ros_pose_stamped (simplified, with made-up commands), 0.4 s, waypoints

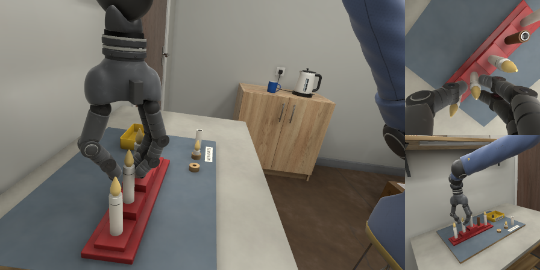R 840 50 977, -1 0 -100, -81 -59 1, 18, tips 0 -21 176, 15 20 178, -15 20 178. Camera 738 411 1198, -5 -92 -38, -99 1 12
pose: {position: {x: 0.8397, y: 0.0504, z: 0.9773}, orientation: {x: 0.892, y: -0.452, z: -0.005, w: 0.004}}
gripper: {position: 0.0181}
thumb: {thumb_x: 0.0000, thumb_y: -0.0206, thumb_z: 0.1764}
index: {index_x: 0.0152, index_y: 0.0197, index_z: 0.1777}
middle: {middle_x: -0.0152, middle_y: 0.0203, middle_z: 0.1777}

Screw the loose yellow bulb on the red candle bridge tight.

pose: {position: {x: 0.8392, y: 0.0491, z: 0.9770}, orientation: {x: 0.937, y: -0.350, z: -0.005, w: -0.003}}
gripper: {position: 0.0160}
thumb: {thumb_x: 0.0000, thumb_y: -0.0201, thumb_z: 0.1764}
index: {index_x: 0.0152, index_y: 0.0188, index_z: 0.1777}
middle: {middle_x: -0.0152, middle_y: 0.0193, middle_z: 0.1777}
